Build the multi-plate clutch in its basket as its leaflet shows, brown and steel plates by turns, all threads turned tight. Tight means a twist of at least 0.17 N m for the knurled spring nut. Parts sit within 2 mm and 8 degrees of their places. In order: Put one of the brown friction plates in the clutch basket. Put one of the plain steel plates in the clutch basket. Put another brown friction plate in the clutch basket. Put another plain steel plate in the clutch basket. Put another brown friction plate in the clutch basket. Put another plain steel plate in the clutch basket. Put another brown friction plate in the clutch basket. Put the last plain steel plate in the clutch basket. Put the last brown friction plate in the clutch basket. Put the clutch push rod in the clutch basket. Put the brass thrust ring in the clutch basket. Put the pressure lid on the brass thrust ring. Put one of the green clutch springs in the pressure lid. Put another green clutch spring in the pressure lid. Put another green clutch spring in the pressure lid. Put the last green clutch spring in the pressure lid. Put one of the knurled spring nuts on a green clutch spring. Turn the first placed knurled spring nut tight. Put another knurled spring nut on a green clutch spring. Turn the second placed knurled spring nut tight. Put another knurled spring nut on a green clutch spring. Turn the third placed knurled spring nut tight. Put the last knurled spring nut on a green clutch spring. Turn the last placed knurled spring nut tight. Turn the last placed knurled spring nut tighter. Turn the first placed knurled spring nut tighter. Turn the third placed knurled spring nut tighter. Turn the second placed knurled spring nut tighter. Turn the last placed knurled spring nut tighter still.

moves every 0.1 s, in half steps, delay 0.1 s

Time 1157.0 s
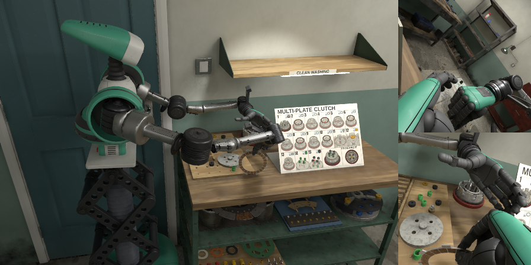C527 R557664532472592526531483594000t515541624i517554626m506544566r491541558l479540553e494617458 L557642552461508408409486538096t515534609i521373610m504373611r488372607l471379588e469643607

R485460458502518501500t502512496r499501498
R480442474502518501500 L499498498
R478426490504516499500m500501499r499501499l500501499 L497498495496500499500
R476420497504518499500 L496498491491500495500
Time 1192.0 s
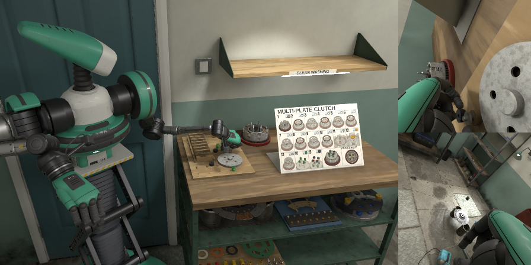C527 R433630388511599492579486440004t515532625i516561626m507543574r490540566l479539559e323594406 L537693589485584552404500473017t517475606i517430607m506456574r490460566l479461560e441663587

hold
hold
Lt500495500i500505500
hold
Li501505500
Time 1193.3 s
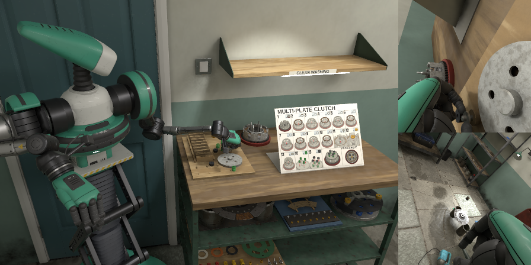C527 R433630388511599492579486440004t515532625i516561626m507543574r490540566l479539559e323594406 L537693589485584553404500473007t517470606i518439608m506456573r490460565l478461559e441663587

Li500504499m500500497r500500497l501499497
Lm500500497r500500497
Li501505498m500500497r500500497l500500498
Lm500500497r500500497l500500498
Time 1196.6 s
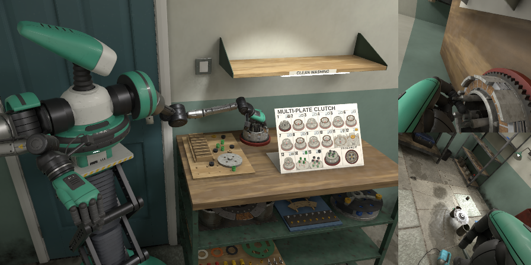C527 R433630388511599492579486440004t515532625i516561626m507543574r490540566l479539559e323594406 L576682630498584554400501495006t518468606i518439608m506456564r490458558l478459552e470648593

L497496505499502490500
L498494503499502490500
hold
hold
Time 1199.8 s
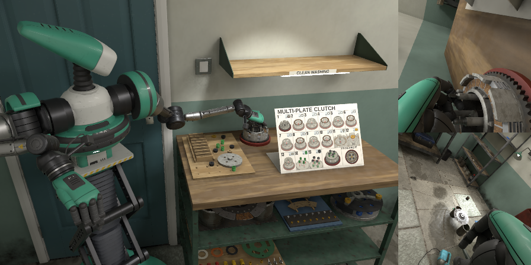C527 R433630388511599492579486440004t515532625i516561626m507543574r490540566l479539559e323594406 L576683631504585552400508495016t517475607i517432607m506457574r490460566l478460559e467651592

L496434500498500499500t500502499
L475434499488494493500
L448444501478488487500
L417472506468476483500
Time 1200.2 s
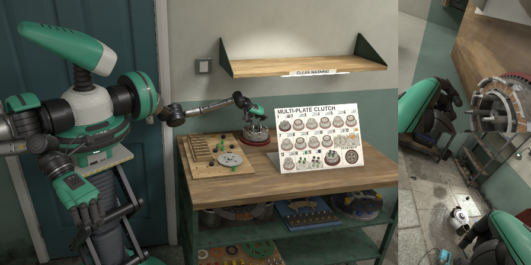C527 R433630388511599492579486440004t515532625i516561626m507543574r490540566l479539559e323595406 L574672630506587549401510493023t516480606i516427607m506457574r490460566l479461560e466649594

L394498509462462482500
L387526509464450486500
L387544509469442493500
L389554510472438497500
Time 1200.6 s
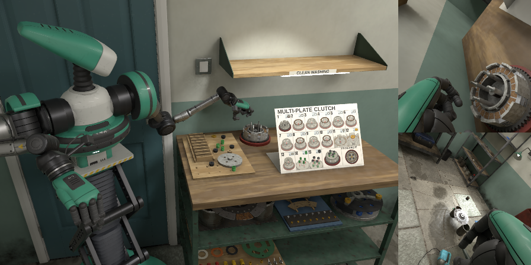C527 R432630388511599492579486440004t515532625i516561626m507543574r490540566l479539559e323595406 L555670631508595529407518466023t516480606i516427607m506457574r490460566l479461560e452659590

L389558510472438500500
L391556511472438500500
L396554510475442499500
L418542509481454500500
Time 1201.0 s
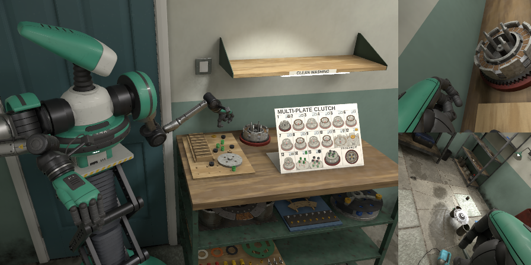C527 R433630388511599492579486440004t515532625i516561626m507543574r490540566l479539559e323595406 L531681633501599511431509428023t516480606i516427607m506457574r490460566l479461560e442668579

L445530507487468502500
L473516502492484502500
hold
hold
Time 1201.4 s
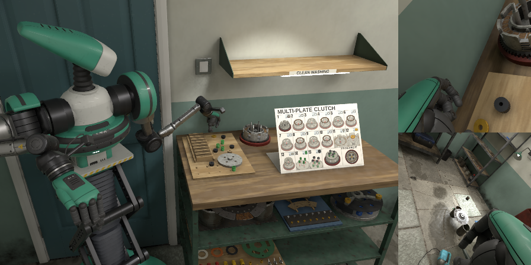C527 R432630388511599492579486440004t515532625i516561626m507543574r490540566l479539559e323595406 L519688634500600501450501413023t516480606i516427607m506457574r490460566l479461560e438671573

L500500500
L498502499500498500500
L499512495500488500500
L498524487500480500500
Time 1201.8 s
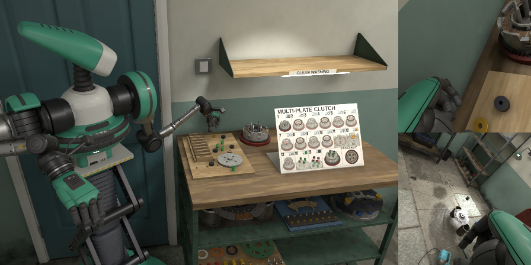C527 R433630388511599492579486440004t515532625i516561626m507543574r490540566l479539559e323595406 L519688633500600500451500413023t516480606i516427607m506457574r490460566l479461560e438671573

L498534487502480501500
L499538490502486501500e493504484
L500530496
L500520500
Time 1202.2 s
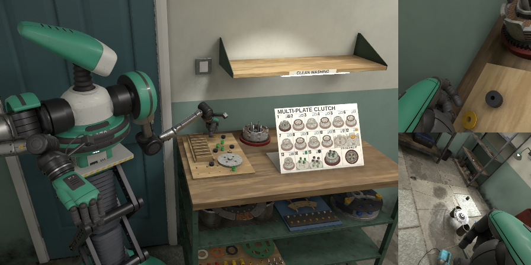C527 R433630388511599492579486440004t515532625i516561626m507543574r490540566l479539559e323595406 L518695631499600500463500407023t516480606i516427607m506457574r490460566l479461560e438673569

L499510502
hold
hold
hold
Lt501495500i501505500
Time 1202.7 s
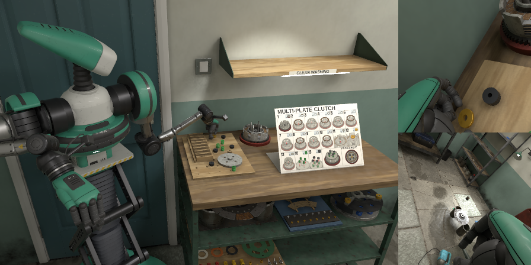C527 R433630388511599492579486440004t515532625i516561626m507543574r490540566l479539559e323594406 L518697631499600500463500407023t516480606i516427607m506457574r490460566l479461560e437673568

hold
Li500505500
Lt500498500i500505500
Lt500498500
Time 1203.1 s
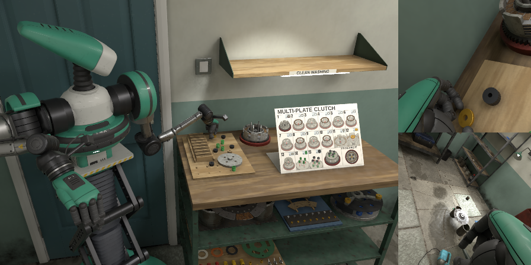C527 R433630388511599492579486440004t515532625i516561626m507543574r490540566l479539559e323594406 L518697631499600500463500407016t517475606i517432607m506457574r490460566l479461560e437673568

Lt500498500i501505500
Lt500497500i500505500
Lt500497500i500505500
Lt500499499i500501499r500500499l500500499
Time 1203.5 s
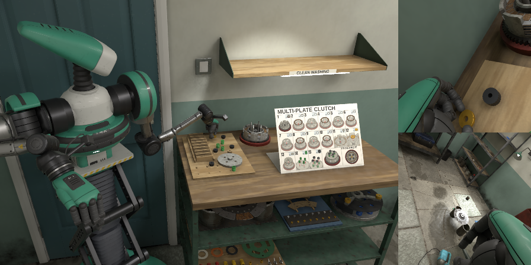C527 R433630388511599492579486440004t515532625i516561626m507543574r490540566l479539559e323594406 L518697631500600500463500407012t517474607i518436608m506457574r490460566l479461560e437673568

Lt500496498i501503498m500500497r500500497l500500497
Ll501500497
Lt500496498i501505498m500500497r500500497
Lm500500497r500500497l501499497
Lm500500497r500500497
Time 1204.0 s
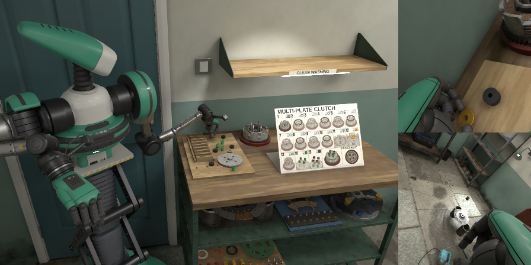C527 R433630388511599492579486440004t515532625i516561626m507543574r490540566l479539559e323594406 L518697631500600500463500407012t517473607i518435608m506457571r490460564l479461557e437673568

Lm500500497r500500497l500500498
L500498500m500500497r500499497l500499498
L500496500
L500490500m500499498
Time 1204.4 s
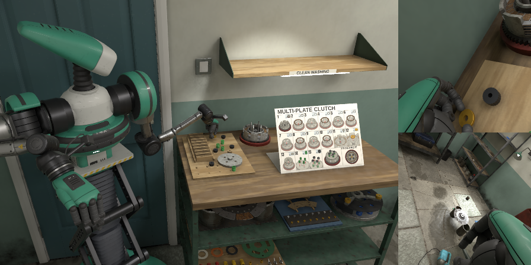C527 R433630388511599492579486440004t515532625i516561626m507543574r490540566l479539559e323594406 L518697631499600500463500407012t518472607i518435608m506457567r490460559l479460554e437673568

L501484498499500497500
L503476495m500499498r499499499l500499499
L504466489498502499500
L513462471497508498500
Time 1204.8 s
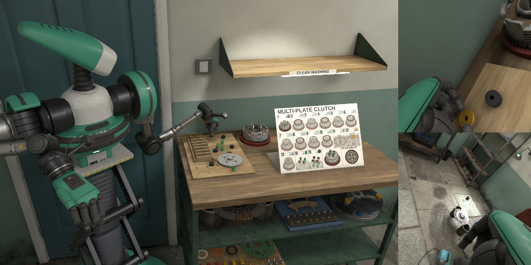C527 R433630388511599492579486440004t515532625i516561626m507543574r490540566l479539559e323594406 L518694631501600500463500407012t518472607i518435608m506455565r490459558l479459553e438673568

L523464446494514494500
L530468422492520493500
L537472408491524492500
L541480401492524493500
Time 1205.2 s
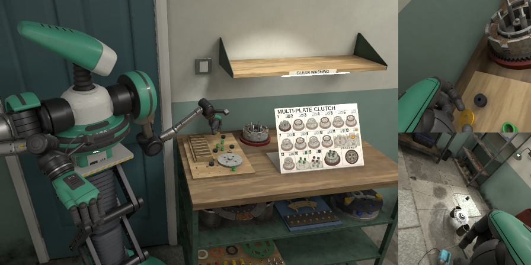C527 R433630388511599492579486440004t515532625i516561626m507543574r490540566l479539559e323594406 L523687620504600497455499411012t518472607i518435608m506455564r490458558l478458552e439673567

L541488401497524498500
L540498403503526502500e504504489
L540508405509526505500e506502494
L534514420509522508500
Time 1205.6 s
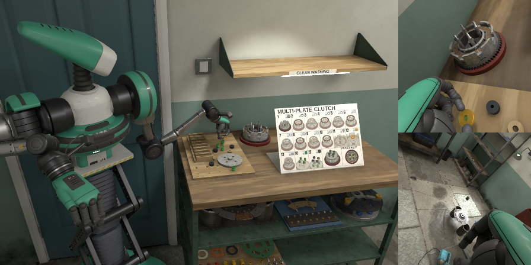C527 R433630388511599492579486440004t515532625i516561626m507543574r490540566l479539559e323594406 L531684600505600494439498420012t518472607i518435608m506455564r490458558l478458552e441675562

L523510442508514507500
L512506468503508502500
L505502487
hold
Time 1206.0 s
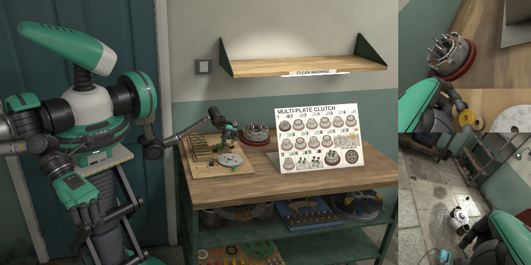C527 R433630388511599492579486440004t515532625i516561626m507543574r490540566l479539559e323595406 L536686587500600500431500428012t518472607i518435608m506455564r490458558l478458552e442675561

hold
hold
L498510503
L497522505502500501500
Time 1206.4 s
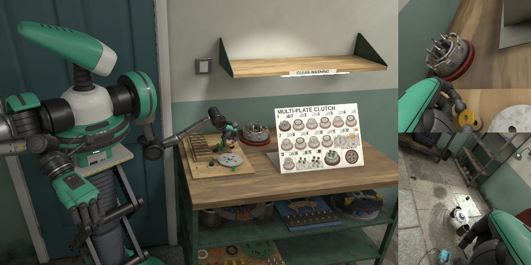C527 R433630388511599492579486440004t515532625i516561626m507543574r490540566l479539559e323595406 L537686586501600499430500428012t518472607i518435608m506455564r490458558l478458552e442675561

L496532507
L499536506
L500530504
L499516502
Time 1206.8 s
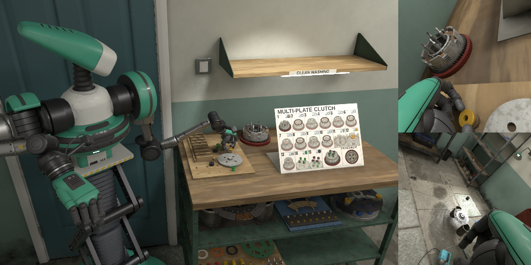C527 R433630388511599492579486440004t515532625i516561626m507543574r490540566l479539559e323595406 L536693588500600500430500428012t518472607i518435608m506455564r490458558l478458552e440675560

L500506500
hold
hold
Lt500498499i501505498
Lt500499500i500502500
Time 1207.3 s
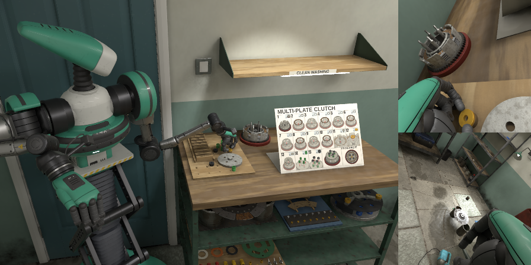C527 R433630388511599492579486440004t515532625i516561626m507543574r490540566l479539559e323595406 L536694588500600500430500428012t518472607i518435608m506455564r490458558l478458552e439675560

Lt500501500i500499500
Lt500502500i500498500
Lt500503500i500497500
Lt499506500i499493500m500501504r500500502l500501502
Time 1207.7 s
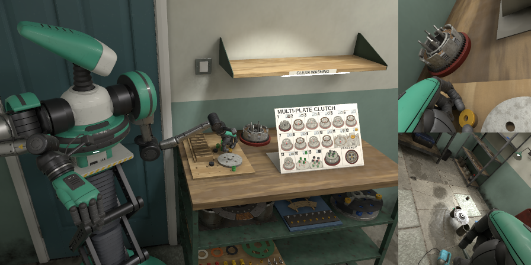C527 R433630388511599492579486440004t515532625i516561626m507543574r490540566l479539559e323595406 L536694588500600500430500428014t518473607i518434608m506455564r490458558l478458552e439675560

Lm500501507l501503503
Li499496499m500501507r500501506l501502504
Lm500500505l500500502
Lm500500503r500501505l500500502
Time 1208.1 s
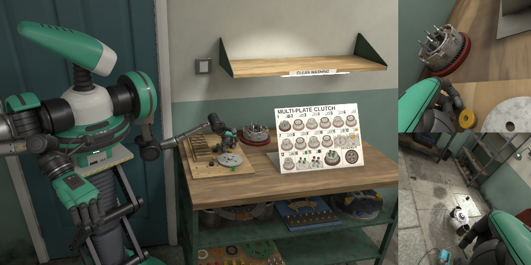C527 R433630388511599492579486440004t515532625i516561626m507543574r490540566l479539559e323595406 L536694588500600500430500428022t517479607i517428608m506457570r490459561l479461555e439675560

Lt500499500m500500502r500500502l500500502
Lr500500502
Lm500500501l500500502
hold
hold
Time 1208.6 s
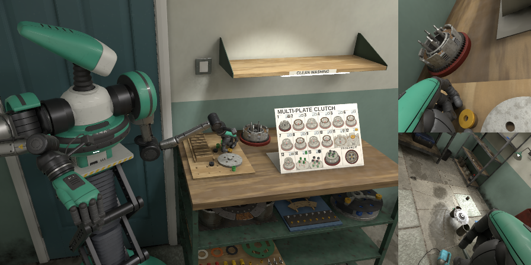C527 R433630388511599492579486440004t515532625i516561626m507543574r490540566l479539559e323595406 L536694588500600500430500428022t517479607i517427607m506457574r490460566l478461559e439675560

L500486500499502502500l501500501
L498470499
L500452500
L500440500
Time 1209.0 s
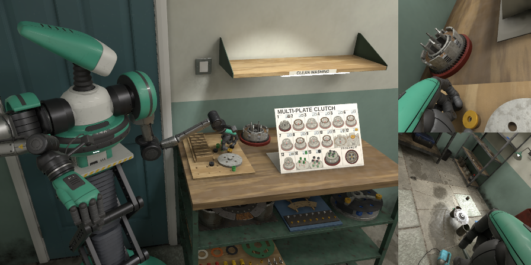C527 R433630388511599492579486440004t515532625i516561626m507543574r490540566l479539559e323595406 L536691588499600500430499429021t517478607i517427607m506457574r490460566l479461560e440675561

L500446500
L500458500
L500478500
hold
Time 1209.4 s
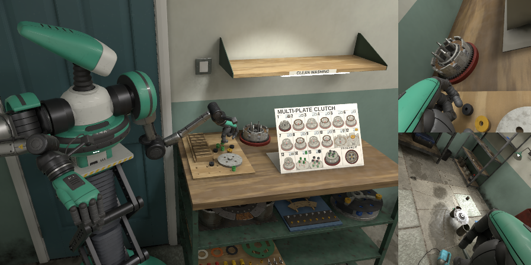C527 R433630388511599492579486440004t515532625i516561626m507543574r490540566l479539559e323595406 L536680588500600500430500429021t517478607i517427607m506457574r490460566l479461560e445674562

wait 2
Lt500501501i500499502
Lt501505508i499493510
Lt501516516i498480517
Lt501527515i499474513
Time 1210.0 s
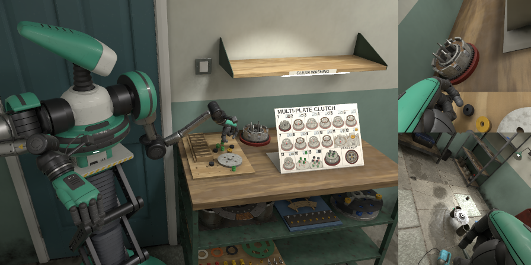C527 R433630388511599492579486440004t515532625i516561626m507543574r490540566l479539559e323595406 L536680588499600500430499429028t517482612i516422616m506457574r490460566l479461560e445674562

Lt497527507i500481505
Lt498516500i501489499
Lt498507499
hold
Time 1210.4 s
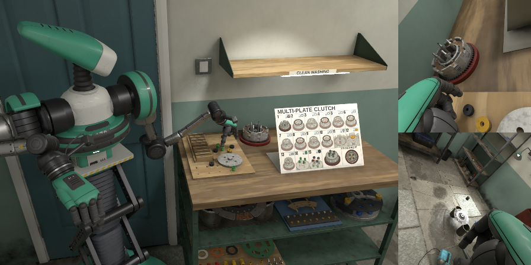C527 R433630388511599492579486440004t515532625i516561626m507543574r490540566l479539559e323595406 L536680588499600500430499429069t516510624i515396624m506457574r490460566l479461560e445674562

hold
L501500498505506503500t500490501i500511501
L502502497510512506500t500487502i500517502
L503504495518524513500t500486501i500515501e495490532
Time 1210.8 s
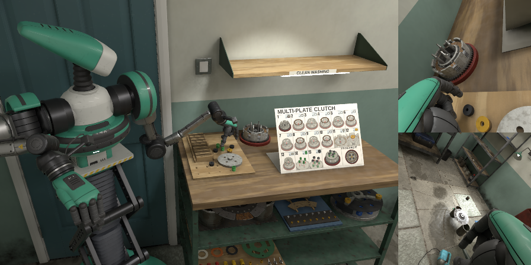C527 R433630388511599492579486440004t515532625i516561626m507543574r490540566l479539559e323595406 L536680587498600502428500431063t515508624i515402625m506457574r490460566l479461560e445674563

L503508495525534517500t500492500i500513500
L504508493528538519500i500512500
L504510493526536518500t500497498i500512500
L503506495521528515500t500491500i500505500
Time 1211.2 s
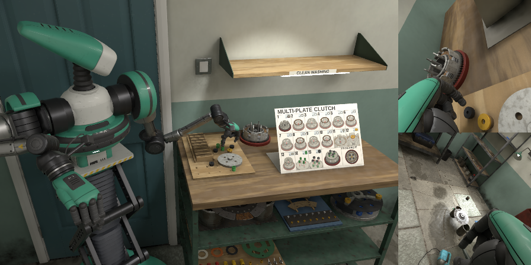C527 R433630388511599492579486440004t515532625i516561626m507543574r490540566l479539559e323594406 L536682587489597521414501450043t515496624i515420625m506457574r490460566l479461560e444672570

L500504496514520508500t500488500i500505500
L501500498507510504500t500488500
Lt500500499
L500500500t500497500i500507499m500500499r500500498l500500499
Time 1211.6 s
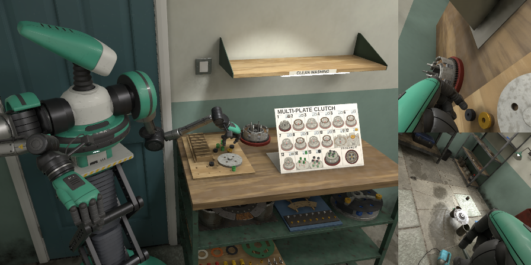C527 R433630388511599492579486440004t515532625i516561626m507543574r490540566l479539559e323594406 L537682587486594532408500460027t515483624i515427626m506457574r490460566l479461560e444670574

Lt500497500i499500500m500499500r500501500l500501500
L500502500m500500501
L501514503i500500499m500500501r500500501
L500528504498500499500t500498500i500499500
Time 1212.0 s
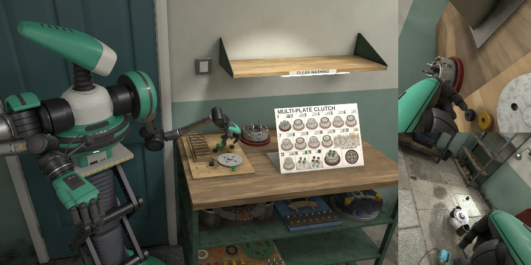C527 R433630388511599492579486440004t515532625i516561626m507543574r490540566l479539559e323594406 L537683587486594532408500460024t515481624i515427625m506456574r490460566l479462560e444670574

L498538503l500499500
L499540502
L500532500
L500520500
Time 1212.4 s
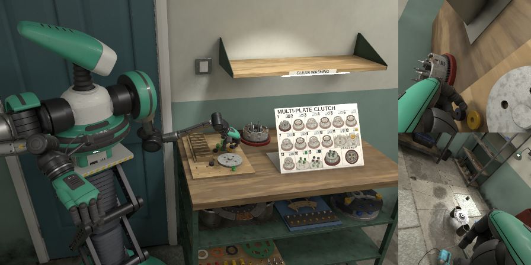C527 R433630388511599492579486440004t515532625i516561626m507543574r490540566l479539559e323594406 L537691587486594531408500460023t515480624i515427625m506456575r490460566l478461560e441671573

L500510500
hold
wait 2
Lt500496500i500505500
hold
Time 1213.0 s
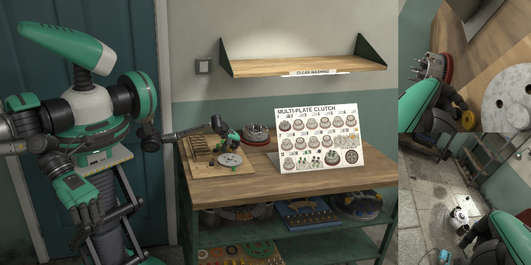C527 R433630388511599492579486440004t515532625i516561626m507543574r490540566l479539559e323594406 L537693587487594531408500460023t515480624i515427625m506456575r490460566l478461560e440671572

Lt500496500i500505500
Lt500496500i500505500
Lt499496500i500505500
Lt499496500i500506500
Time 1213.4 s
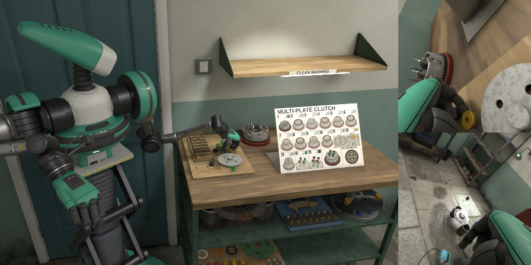C527 R433630388511599492579486440004t515532625i516561626m507543574r490540566l479539559e323594406 L537693587487594531408500460015t516475624i515433626m506457575r490460566l478461560e440671572

Lt500498499i500503499
Lt501494499i501507498m500500498r500500498l501500498
Lt501492498i501508497m500500497r500500497
Lt501490498i501508498m500500497r500500497l501500497
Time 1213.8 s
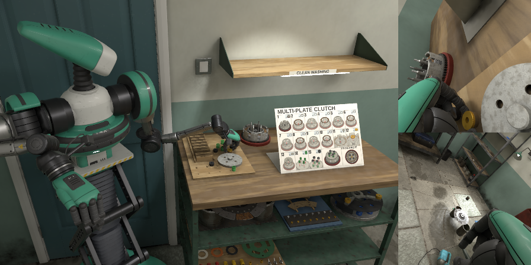C527 R433630388511599492579486440004t515532625i516561626m507543574r490540566l479539559e323594406 L537693587487594531408500460013t515474624i515435625m506456574r490460566l479461559e440671572

Li501508498m500500497r500500497
Lm500500497r500500497l501500498
Lt501492498m500500497r500500497l500500498
Li501507498m500500497r500500497l500500498
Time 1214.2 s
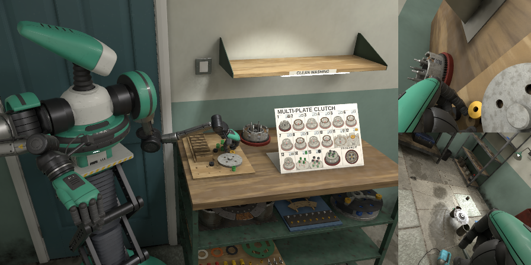C527 R433630388511599492579486440004t515532625i516561626m507543574r490540566l479539559e323594406 L537693587487594531408500460009t515471624i515438625m506456570r490460562l479461556e440671572

Lm500500497l500500498
Lt500496499i500503499m500500499r500500499l500500499
Lt500501500i500500501m500500502r500500501l500500501
Li500499500
Lt500502500i500499500
Lt500502500i500498499r500500501
Lt500503500i500497500
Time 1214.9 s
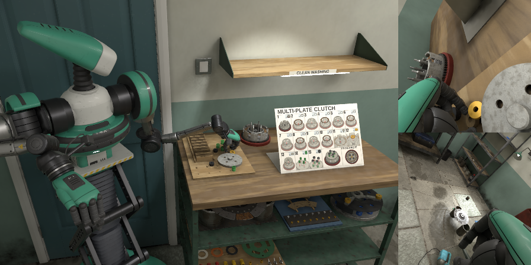C527 R433630388511599492579486440004t515532625i516561626m507543574r490540566l479539559e323594406 L537693587487594531408500460012t515473624i515436625m507456569r490460561l478460555e440671572

Lt500502500i500496500m500500501r500500501l501500501
Li500496500m500500502r500500502l500500502
Ll500500503
Lt500501500m500500502r500500502l500500502
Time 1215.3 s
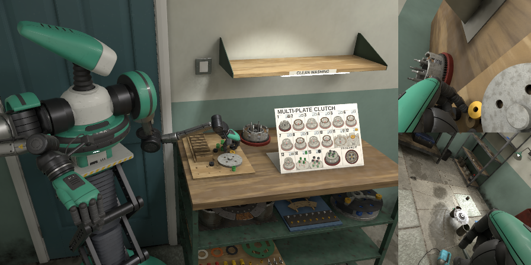C527 R433630388511599492579486440004t515532625i516561626m507543574r490540566l479539559e323594406 L537693587487594531408500460016t515475624i516432625m507456571r490460562l478461556e440671572

Lm500500502r500500502l500500502
Li499499501m500500502
Lm499500502r500500502
L502496501r500499501l501500501
L501490503m500500501r500499501
L499478502
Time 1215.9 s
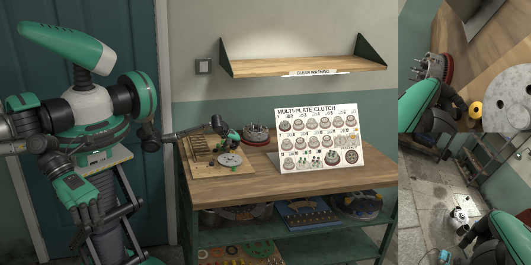C527 R433630388511599492579486440004t515532625i516561626m507543574r490540566l479539559e323594406 L537692587487594531408500460018t515476624i515430626m506456574r490460566l479461559e440671572

L499466502
L500462500
L500462500e516494512
L501470498
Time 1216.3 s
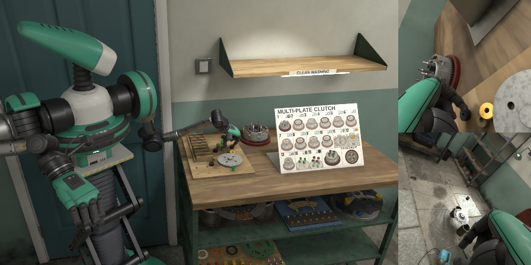C527 R433630388511599492579486440004t515532625i516561626m507543574r490540566l479539559e323594406 L537686587487594531408500460018t515476624i515430626m507456574r490460566l479461559e442671573

hold
L500496500
hold
hold
L504502498495506492500
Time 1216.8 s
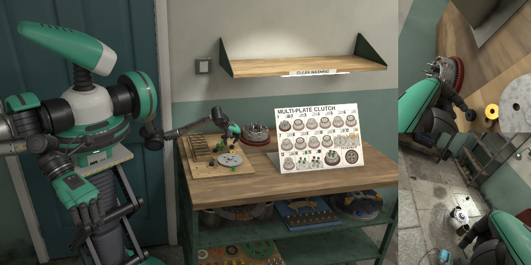C527 R433630388511599492579486440004t515532625i516561626m507543574r490540566l479539559e323594406 L537683587487594531408500460018t515476624i515430626m507456574r490460566l479461559e443670575

L510504495489512484500
L517506491483518478500
L521508489479522473500
L522508487476524469500
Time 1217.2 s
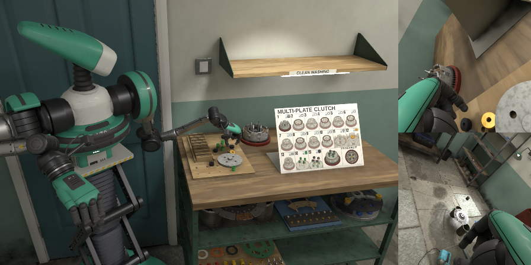C527 R433630388511599492579486440004t515532625i516561626m507543574r490540566l479539559e323594406 L540684586501597523405508469018t515476624i515430626m507456574r490460566l479461559e439671573

L521508489476524469500
L519512492480518474500
L512516496487512483500
L507518497493506491500
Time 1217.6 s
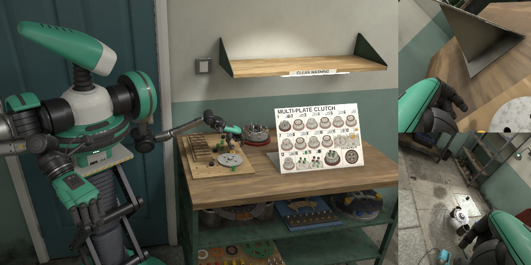C527 R432630388511599492579486440004t515532625i516561626m507543574r490540566l479539559e323594406 L545686583522597507404523481018t515476624i515430626m507456574r490460566l479461559e431671572

L501514498
L501508498
hold
L500500500
